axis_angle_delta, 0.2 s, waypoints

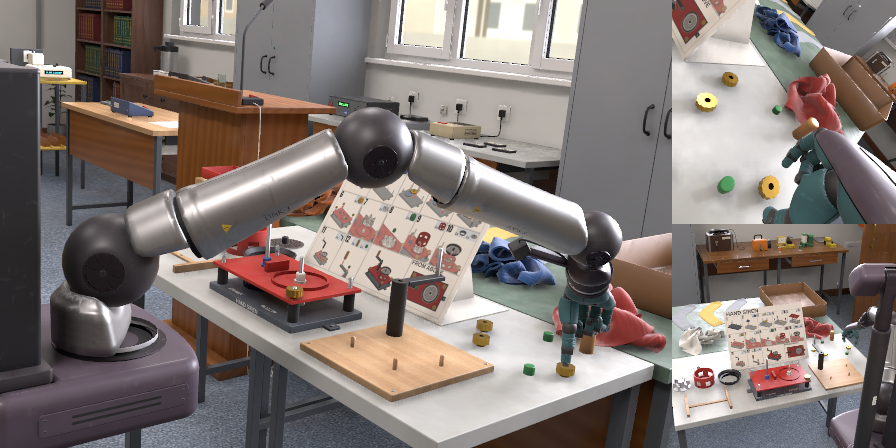R 721 -226 33, 0 0 -100, 87 50 0, 33, tips 15 14 124, 15 79 125, 7 44 74, -10 40 66, -21 40 59. Base. Camera -333 -917 489, 61 75 -23, 78 -62 8

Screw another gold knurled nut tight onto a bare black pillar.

position: 0.1 0.1 -1.2; rotation: 0.05 0.10 0.99 0.5; gripper: 2.5; thumb: 0.0 0.5 0.0; index: 0.0 -0.5 0.0; middle: 0.0 0.0 0.0; ring: 0.0 0.0 0.0; little: 0.0 0.0 -0.1
base: 0.0 0.0 0.0
